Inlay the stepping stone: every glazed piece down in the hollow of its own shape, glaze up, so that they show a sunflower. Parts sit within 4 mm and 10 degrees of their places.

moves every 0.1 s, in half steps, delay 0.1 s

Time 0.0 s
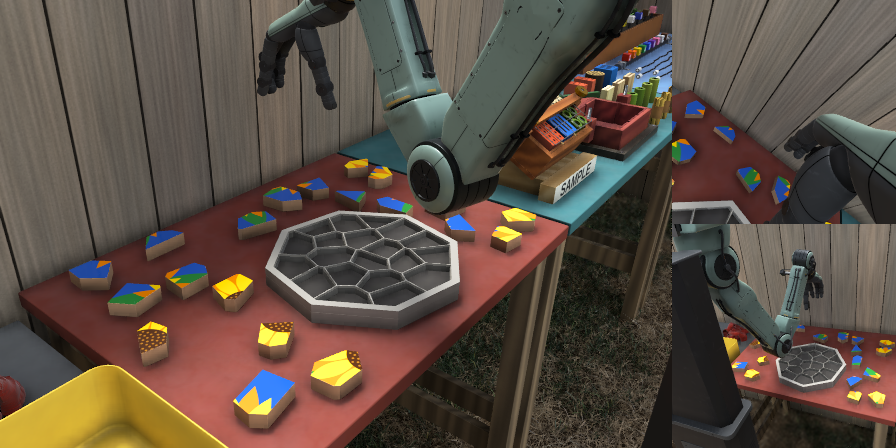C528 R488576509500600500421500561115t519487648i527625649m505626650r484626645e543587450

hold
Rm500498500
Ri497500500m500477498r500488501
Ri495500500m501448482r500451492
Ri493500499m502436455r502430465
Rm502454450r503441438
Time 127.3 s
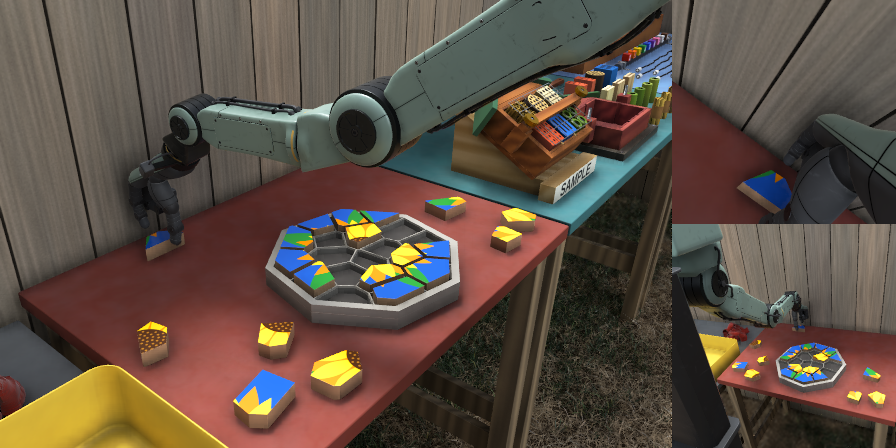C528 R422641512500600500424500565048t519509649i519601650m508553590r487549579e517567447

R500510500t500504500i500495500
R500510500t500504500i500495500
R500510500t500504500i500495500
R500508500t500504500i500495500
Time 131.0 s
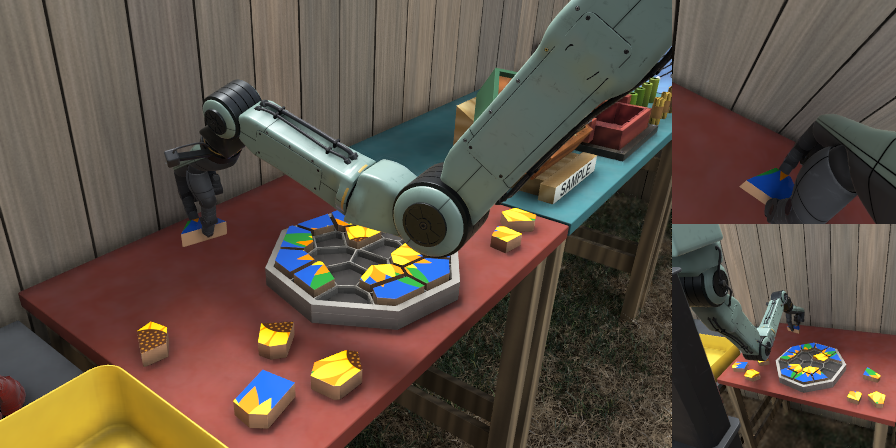C528 R447630497499600501445499584021t519527648i520580650m508554576r487551568e537591430

R599490442498534499500
R599496442498532499500
R599502442499532497500
R599506442499532497500
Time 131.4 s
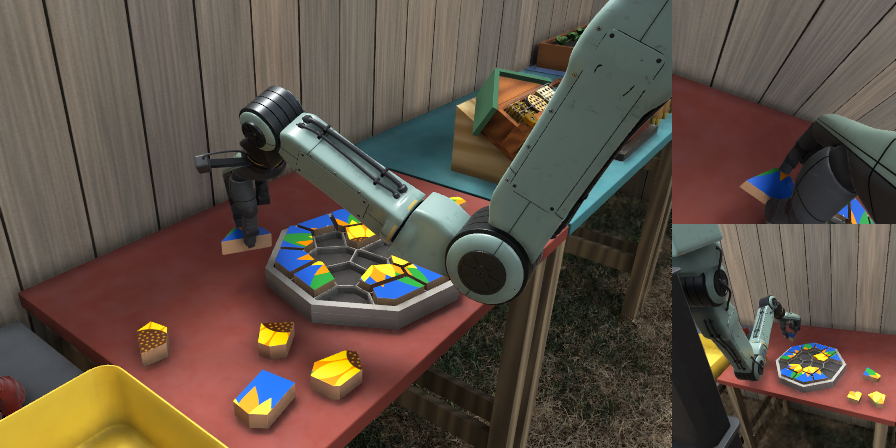C528 R469628484499600501467499595021t519527648i520580650m508554576r487551568e552600418

R597506441498532496500
R599506442498534496500
R599508442499534497500
R594510446499530497500
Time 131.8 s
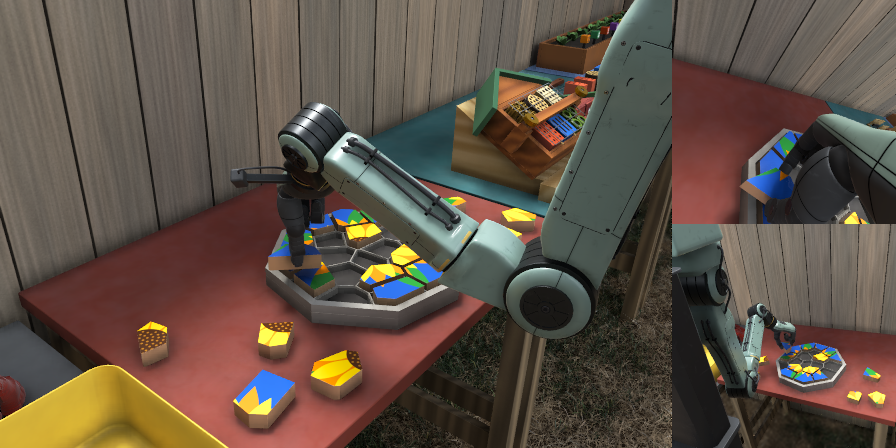C528 R491629471499600501492499600021t519527648i520580650m508554576r487551568e567605408

R582508453499526497500
R564506463497522498500
R538504477497514498500
R516504489499506497500
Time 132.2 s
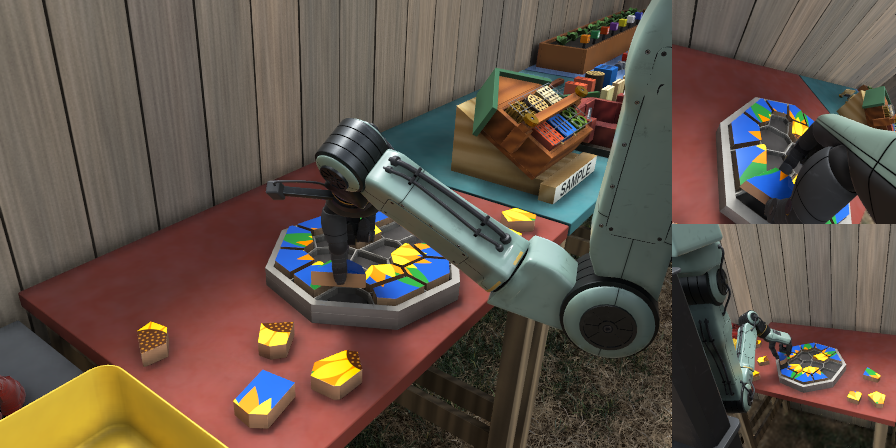C528 R507630461499600500511500599021t519527648i520580650m508554576r487551568e581606401

hold
hold
hold
hold
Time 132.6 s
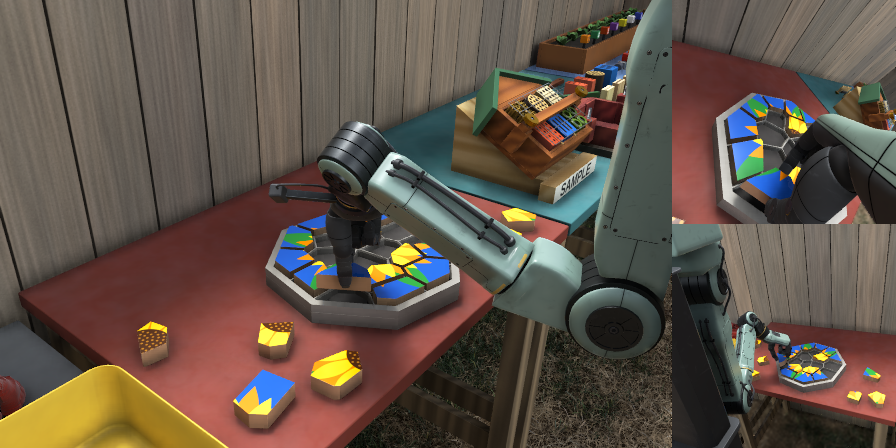C528 R508630460500600501512499599021t519527648i520580650m508554576r487551568e583606400

R501506503
R501512503500502500500
R502516501
R500520500
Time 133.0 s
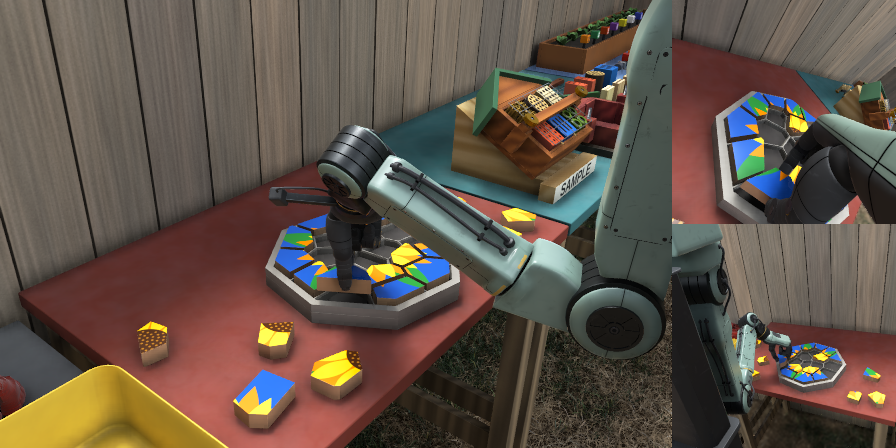C528 R508632461500600500513500599021t519527648i520580650m508554576r487551568e583606400

R500520500
R500516500
R500512500
R500512500
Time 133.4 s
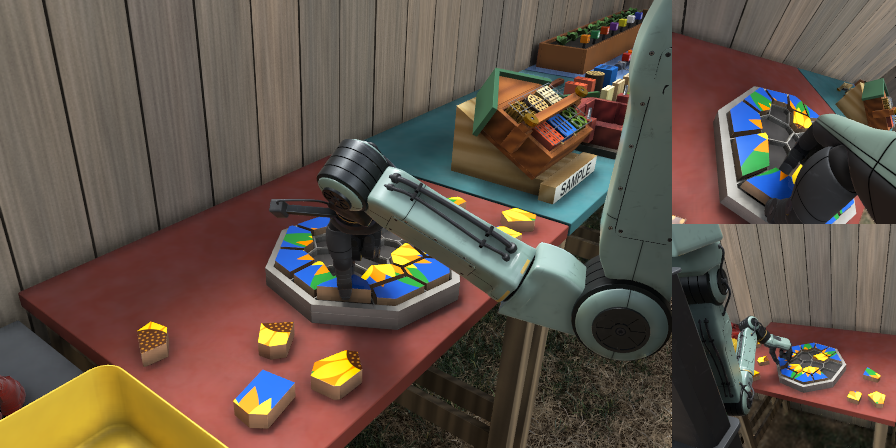C528 R508636461500600500513500599021t519527648i520580650m508554576r487551568e584606400

R500510500
R500506500
hold
hold
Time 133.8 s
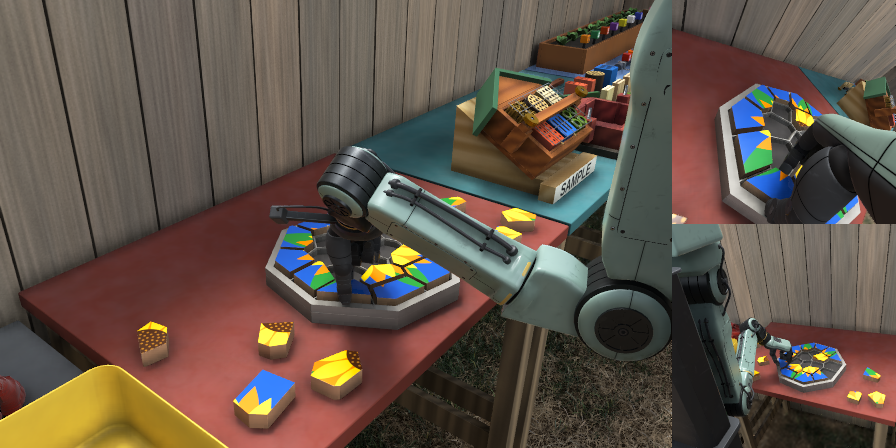C528 R508638461500600500513499599021t519527648i520580650m508554576r487551568e585606400

hold
R500500500t502509498i501491498
R500502500t501500500i500499500
Rt500499500i500501500
hold
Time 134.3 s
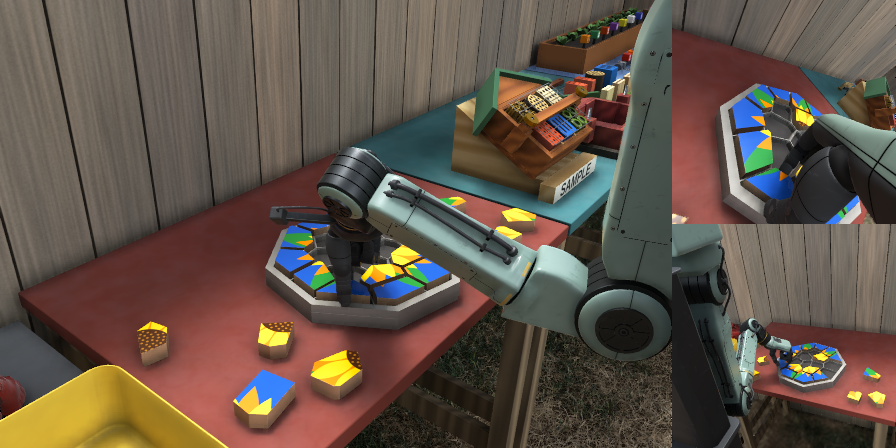C528 R508639461500600501513499599022t520526648i520581650m508554576r487551568e585606400

Rt499499500i500501500
hold
R500496500t499495500i499504500m500500501r500500501
R500490500t499490500i499511499m500499506r500498506
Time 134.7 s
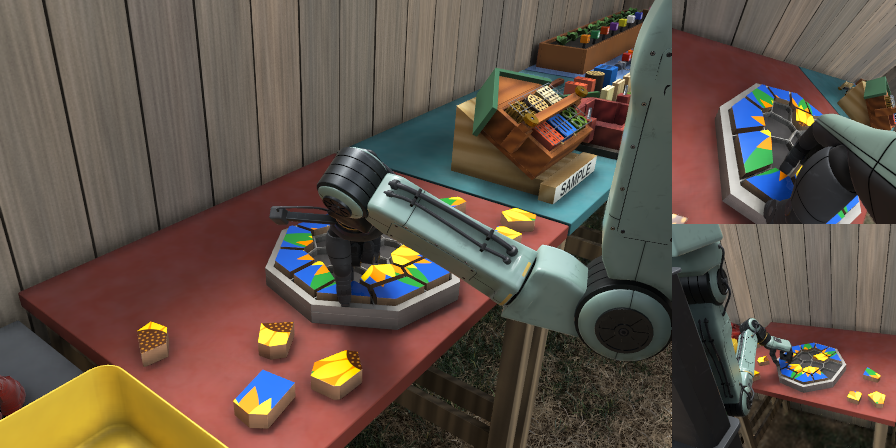C528 R508639461500600500513500599024t520525649i520583650m508554576r487551568e585606400

R498482499497498501500t500489500i500513500m500500507r500499506
R493476496497494501500t500489500i500513500m500500507r500499507
R481478488500488500500i500509500m500500507r500499506
R471484482500480500500t500497500m500499506r500499505
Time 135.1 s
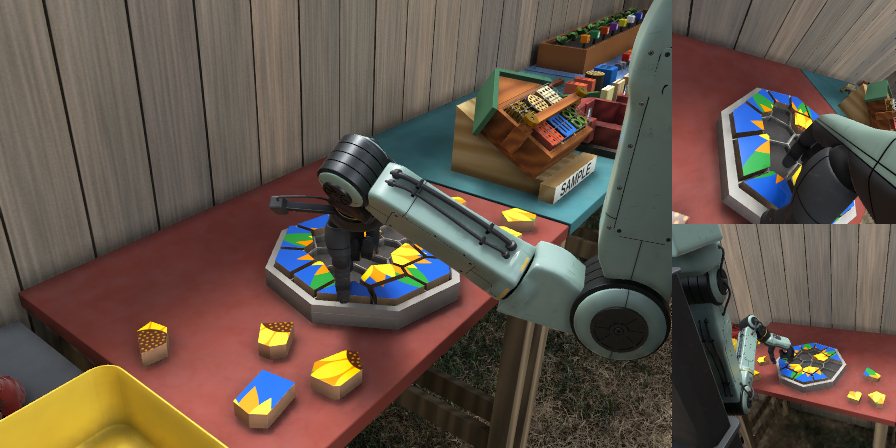C528 R507634460500600499510501600044t519512649i520598650m508553584r487549575e584606400

R466492478500474500500i500502500
R467498477500474500500
R477498483500482500500r500500501
R487498491500490500500
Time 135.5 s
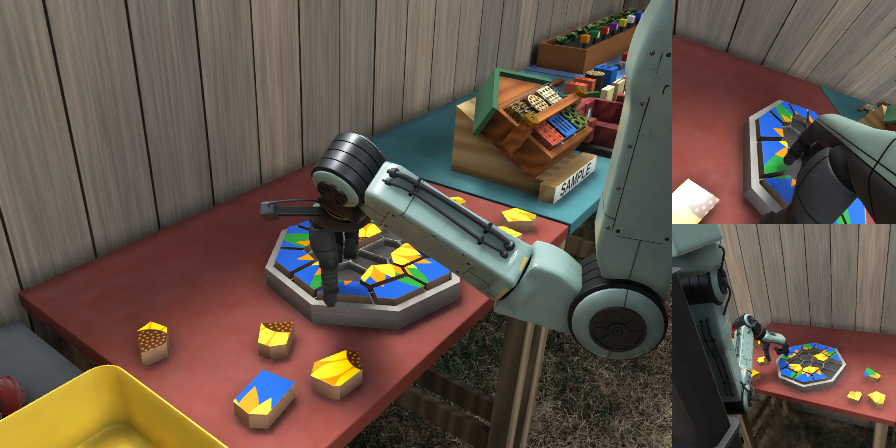C528 R500633455501600500492500600047t519511649i519601650m508552589r487548579e583606400

hold
hold
hold
R500498500 B496500500
B486500500
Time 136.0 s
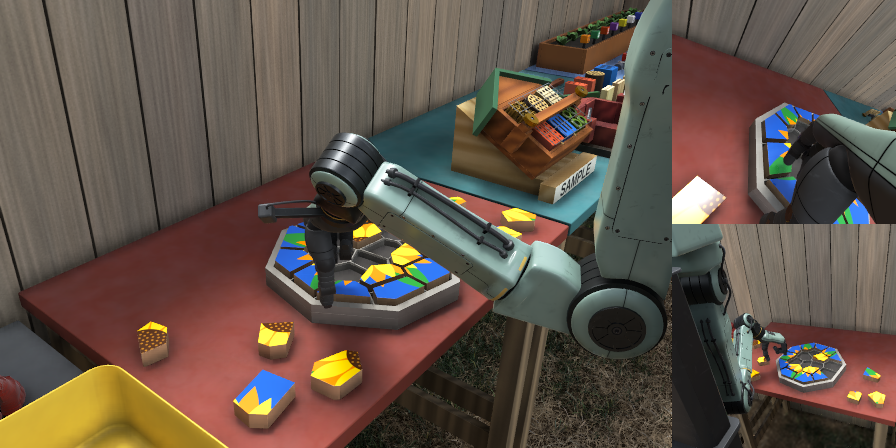C528 R499633455501600500489500599047t519511649i519601650m508552589r487548580e583606400

B473500500
B461500499
R508496495 B453500499
B451500499
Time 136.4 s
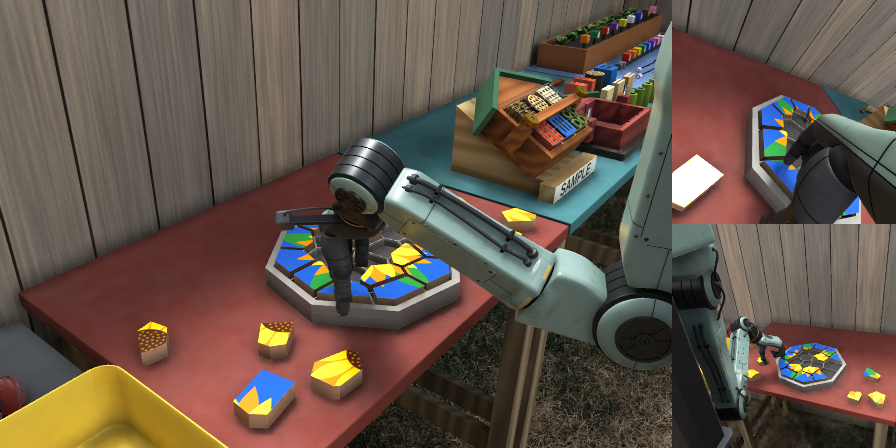C528 R507633449501600500489501599047t519511649i519601650m508552589r487548580e591606394

B454500499
B462500499
B474500499
B488500500
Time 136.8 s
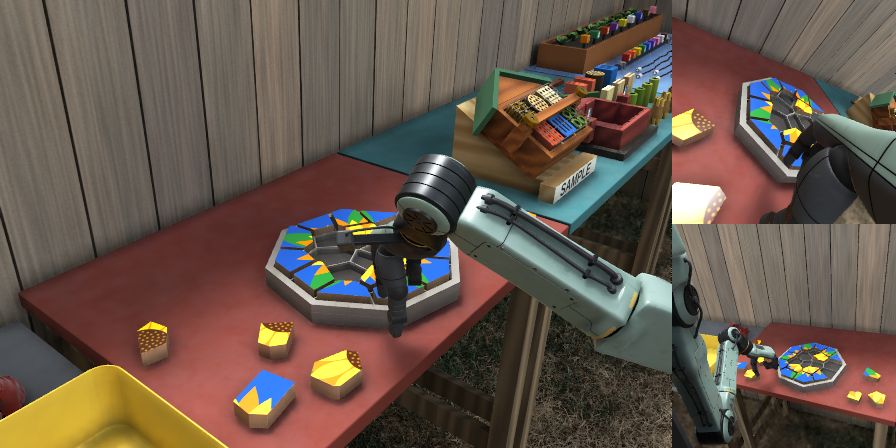C528 R524632436500600500490500599047t519511649i519601650m508552589r487548580e607606382

hold
hold
hold
hold
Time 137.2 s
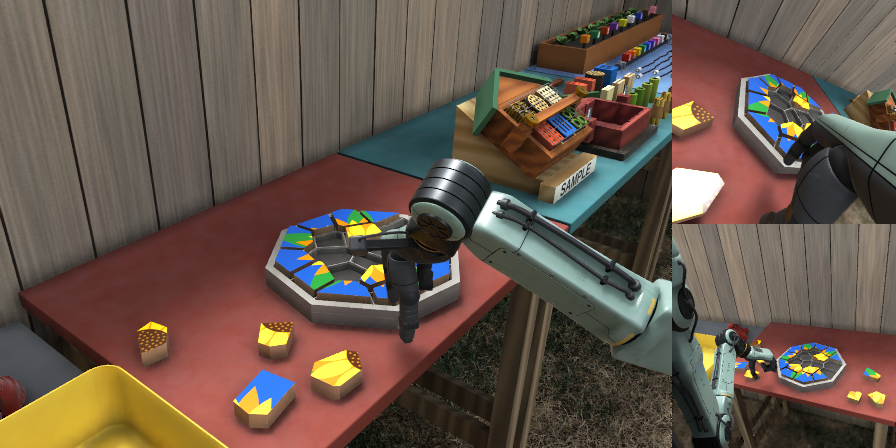C528 R526633435500600500490500599047t519511649i519601650m508552589r487548580e610606380

hold
hold
hold
R494502498500496500500
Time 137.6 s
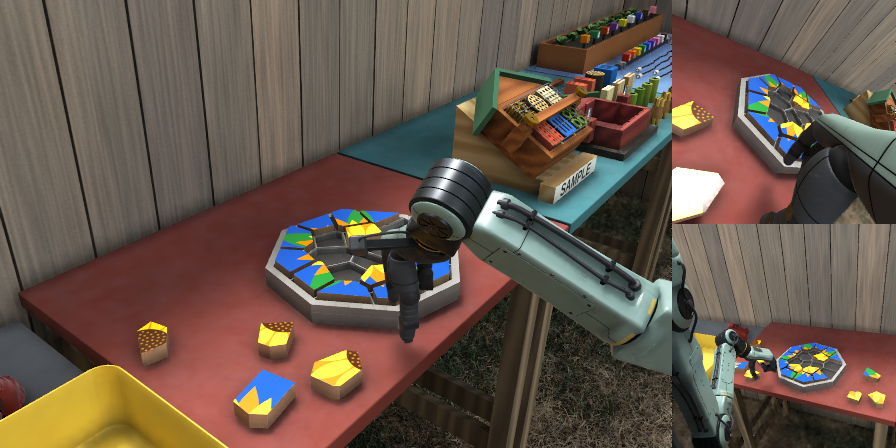C528 R526632434500600500490500599047t519511649i519601650m508552589r487548580e609606380

R488504492500492500500
R474508481500480500500
R456512469500466500500
R440518460500456500500
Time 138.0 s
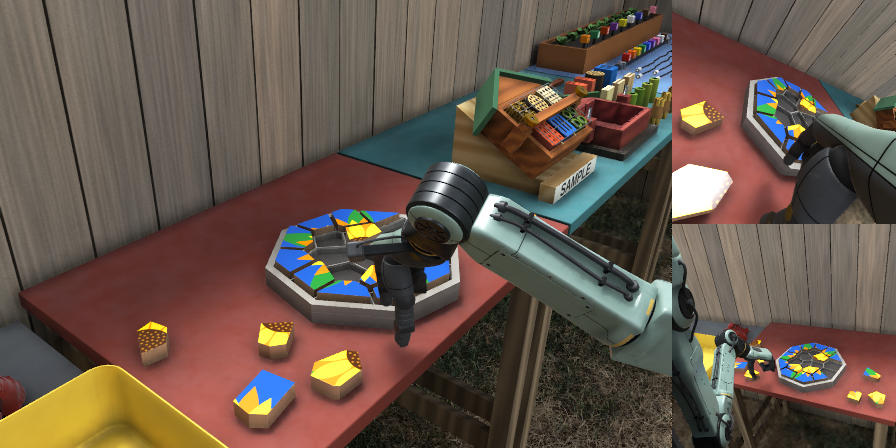C528 R523633432501600500482500598047t519511649i519601650m508552589r487548580e609606380

R434520455499450502500
R437518457499452502500
R449514465501460503500
R466508478501476503500
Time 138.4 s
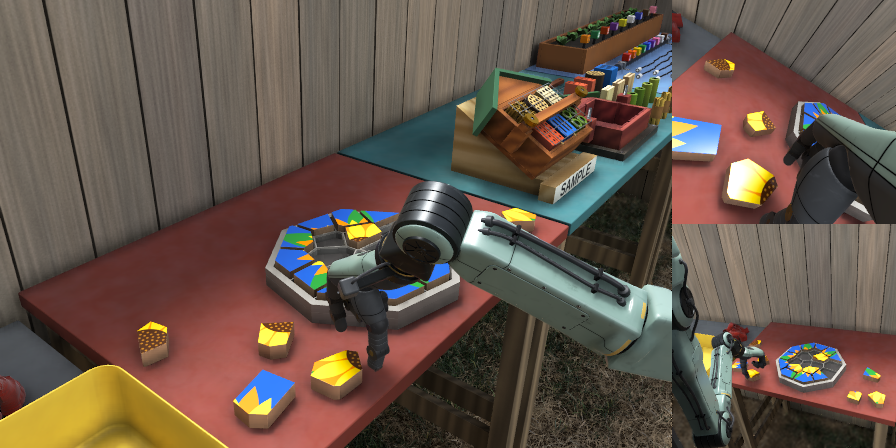C528 R509638423501600500449501586047t519511649i519601650m508552589r487548580e608606380

R483504489499488502500
R493502496
R498500499499498502500
hold
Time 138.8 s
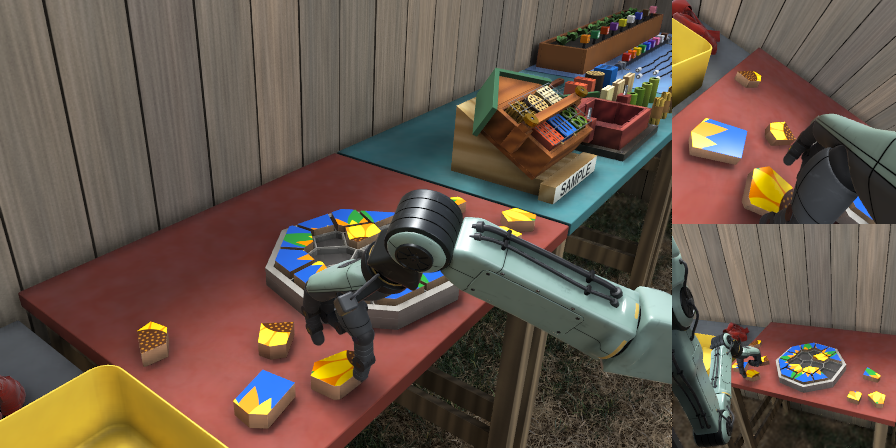C528 R504639420501600500439500579047t519511649i519601650m508552589r487548580e607606380

R500500500
R500502500t500502500i500498500
R502512501t500506500i500495500
R503520499i500495500
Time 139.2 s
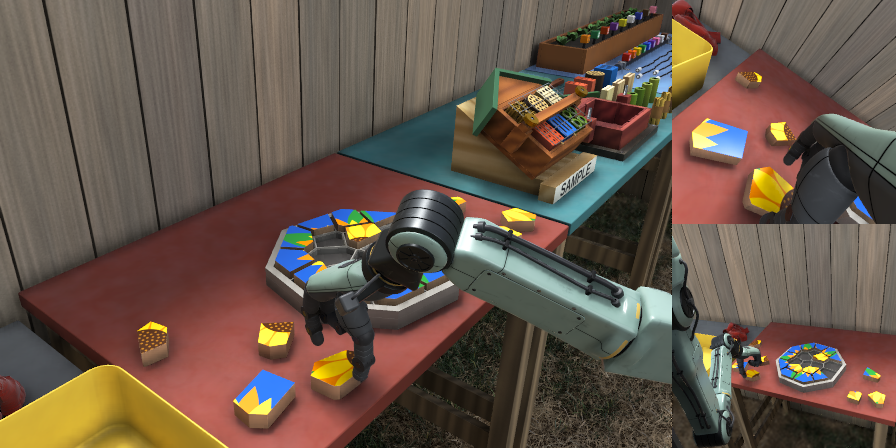C528 R504639420500600500438500579047t519511649i519601650m508552589r487548580e607606380

R503524499t500505500i500495500
R501524498t500504500i500495500
R500514500t500504500i500495500
Rt500504500i500495500
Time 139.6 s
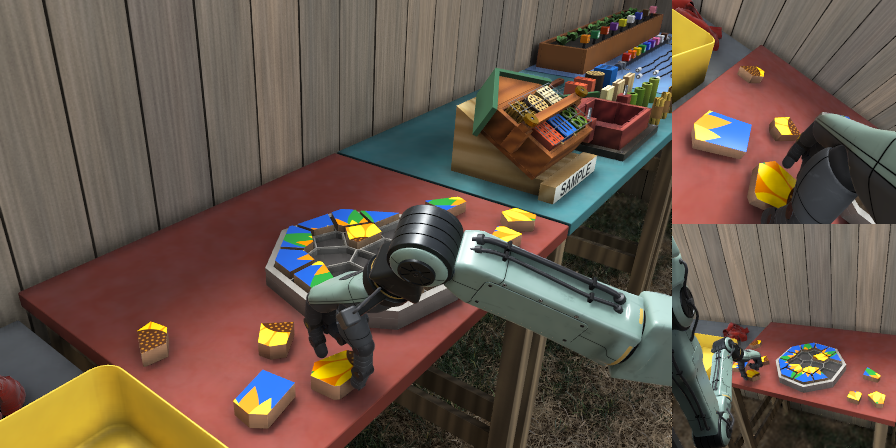C528 R505644420500600500438500579037t519517649i519595650m508552589r487548580e608606380

Rt500504500i500495500
Rt500504500i500495500
Rt500501500i500497500
Rt501508499i501491499m500500498r500500498
Rt502515497i502485497m500500496r500500496
Rt502518497i503483497
